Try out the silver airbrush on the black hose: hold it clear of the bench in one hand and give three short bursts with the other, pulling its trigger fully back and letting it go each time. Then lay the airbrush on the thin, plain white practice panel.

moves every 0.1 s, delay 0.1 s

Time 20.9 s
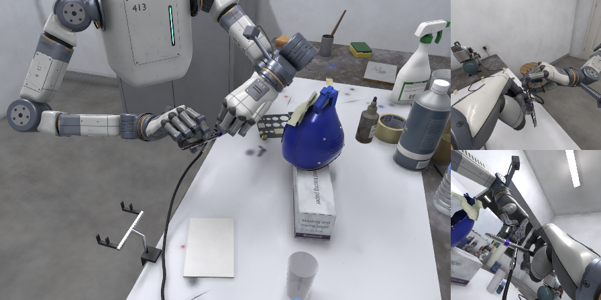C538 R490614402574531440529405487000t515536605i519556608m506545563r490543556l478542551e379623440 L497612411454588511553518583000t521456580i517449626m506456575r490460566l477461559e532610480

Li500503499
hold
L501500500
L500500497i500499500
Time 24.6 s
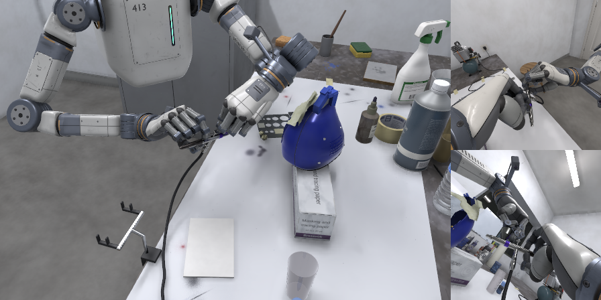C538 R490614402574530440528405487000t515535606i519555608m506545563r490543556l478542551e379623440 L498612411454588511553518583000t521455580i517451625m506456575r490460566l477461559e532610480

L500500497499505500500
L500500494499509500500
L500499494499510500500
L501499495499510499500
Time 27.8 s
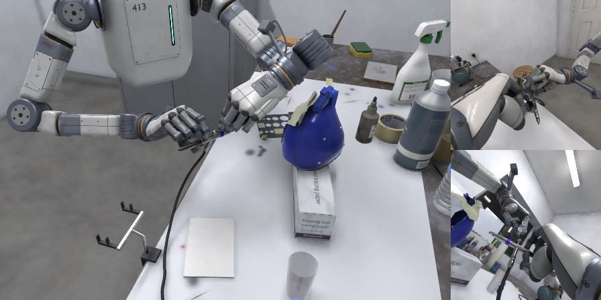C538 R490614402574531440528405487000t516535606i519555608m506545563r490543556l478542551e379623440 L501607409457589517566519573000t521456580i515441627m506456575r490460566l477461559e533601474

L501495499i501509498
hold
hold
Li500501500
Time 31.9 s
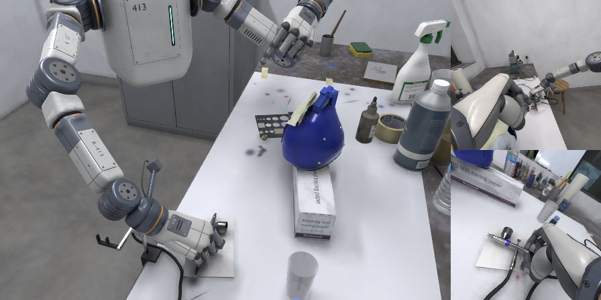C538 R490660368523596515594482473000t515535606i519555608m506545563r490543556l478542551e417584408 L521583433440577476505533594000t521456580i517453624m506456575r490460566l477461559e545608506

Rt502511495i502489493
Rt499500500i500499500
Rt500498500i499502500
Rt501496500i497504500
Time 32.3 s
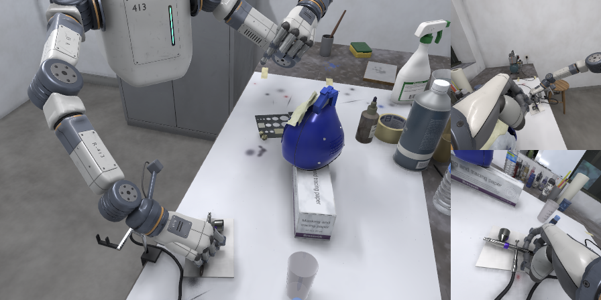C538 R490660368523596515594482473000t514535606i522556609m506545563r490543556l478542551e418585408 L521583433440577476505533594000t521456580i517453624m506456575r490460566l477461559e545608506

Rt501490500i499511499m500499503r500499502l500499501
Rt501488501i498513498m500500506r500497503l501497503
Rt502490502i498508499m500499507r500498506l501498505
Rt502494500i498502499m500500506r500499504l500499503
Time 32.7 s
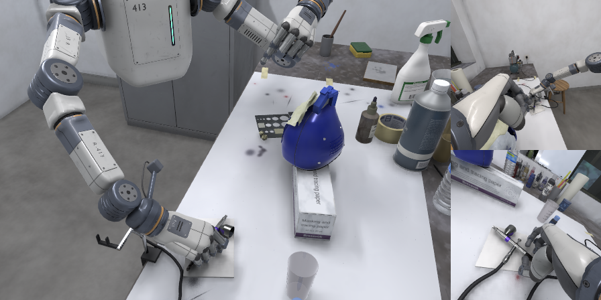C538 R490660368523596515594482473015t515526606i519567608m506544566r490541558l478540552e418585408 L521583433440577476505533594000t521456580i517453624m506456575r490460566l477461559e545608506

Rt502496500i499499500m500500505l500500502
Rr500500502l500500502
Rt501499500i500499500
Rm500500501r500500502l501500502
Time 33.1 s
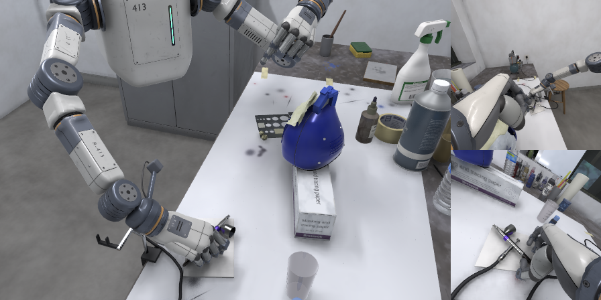C538 R490660368523596515594482473020t517521606i517569608m506544573r490540562l478539556e418585408 L521583433440577476505533594000t521456580i517453624m506456575r490460566l477461559e545608506

Rr500500502
Rt501500500r500500502l500500502
Rt500501500r500500502
Rl500500501
R500497500
R500491500t500501501
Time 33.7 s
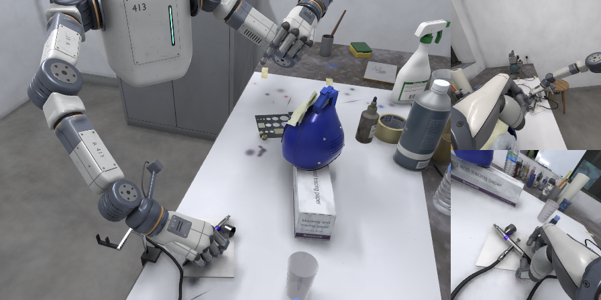C538 R490660368523596515595482473019t518522605i517568608m506544574r490540566l478539559e418585408 L521583433440577476505533594000t521456580i517453624m506456575r490460566l477461559e545608506

R500485499t500502501
R500482500t500503501
R499477501499501499500
R497471502498503498500t499497500i499504500
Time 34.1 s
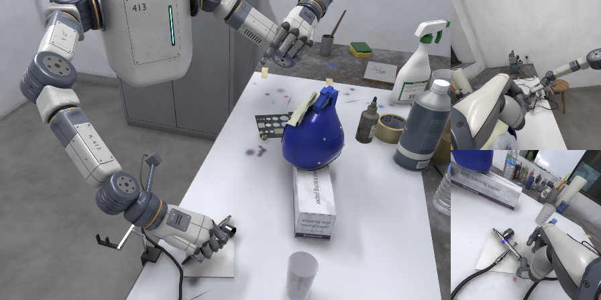C538 R490655368523596515594482473017t517524606i517568608m506544574r490540566l478539559e415580407 L521583433440577476505533594000t521456580i517453624m506456575r490460566l477461559e545608506

R493472504495506496500t498487505i498515508
R490478507492510493500t498484514i498521518
R488481508491512492500t500483516
R487480509491512492500t499490511
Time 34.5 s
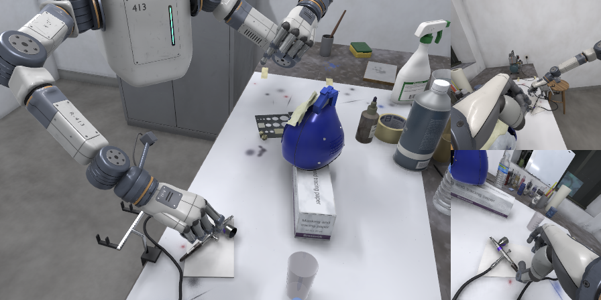C538 R487643370530595505590473465035t516514614i515584619m506544574r490540566l478539559e403570406 L521583433440577476505533594000t521456580i517453624m506456575r490460566l477461559e545608506

R487480510491512492500t501496504
R488481510491512492500t500500501
R488482509491512492500t500499500
R489484508491511493500t499499500
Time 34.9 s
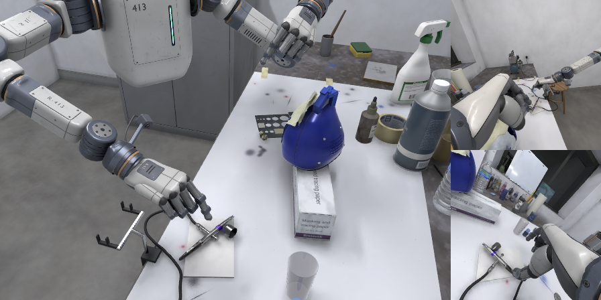C538 R482634373541590485578457454048t516504625i515590626m506544574r490540566l478539559e386571409 L521583433440577476505533594000t521456580i517453624m506456575r490460566l477461559e545608506

R491487506493508494500
R495492504496505496500
R498496501498503498500
hold
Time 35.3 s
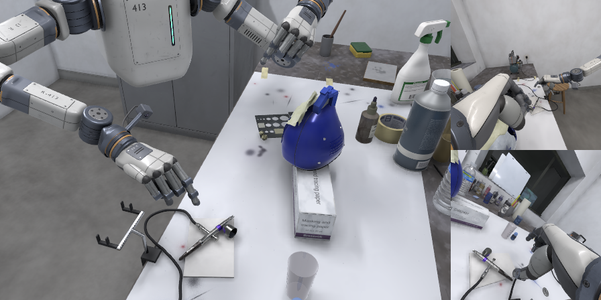C538 R478628375546584470567445450049t515503625i515590626m506544574r490540566l478539559e378575413 L521583433440577476505533594000t521456580i517453624m506456575r490460566l477461559e545608506

R500500500
hold
hold
hold
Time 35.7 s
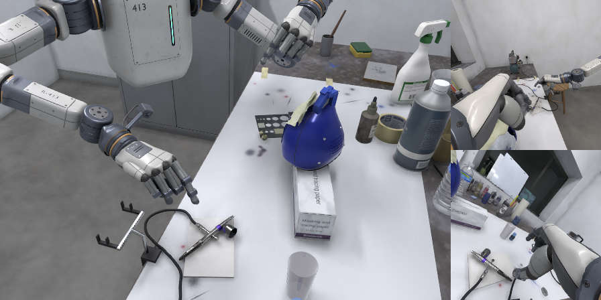C538 R478628375546583469566445450049t515503625i515590626m506544574r490540566l478539559e377576413 L521583433440577476505533594000t521456580i517453624m506456575r490460566l477461559e545608506

hold
hold
hold
hold
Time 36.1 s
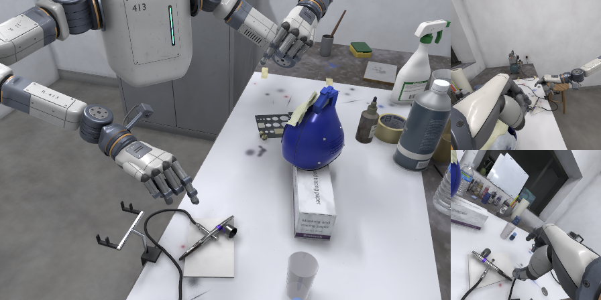C538 R478628375546583469567445450049t515503625i515590626m506544574r490540566l478539559e377576413 L521583433440577476505533594000t521456580i517453624m506456575r490460566l477461559e545608506

hold
hold
hold
hold
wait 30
done
